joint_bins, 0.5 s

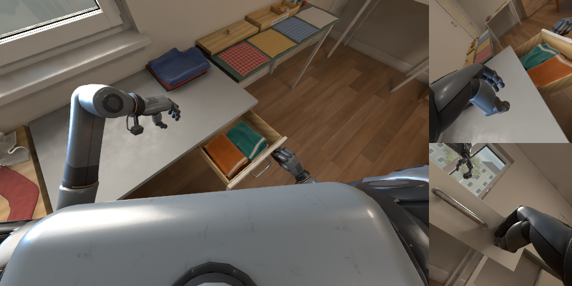R joints 14 67 -100 82 65 88 -11, 347 -331 679, 74 48 -48, 40 26 88, 1, tips 17 37 124, 24 54 124, 6 55 124, -14 57 121. L joints 2 31 1 125 -125 85 157, 435 135 909, 4 -5 -100, -67 74 -6, 34, tips 17 -21 124, 26 -72 125, 6 -72 125, -15 -72 121. Torso joints 622. Base. Head -5 64. Camera 110 -6 1356, 44 -4 -90, -9 -100 0

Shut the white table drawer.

135 122 135 130 132 114 127 23 128 128 128 128 131 129 128 129 128 128 128 128 129 128 127 128 127 128 129 91 128 128 128 128 128 128 128 128 128 128 128 128 128 128 128 128 128 128
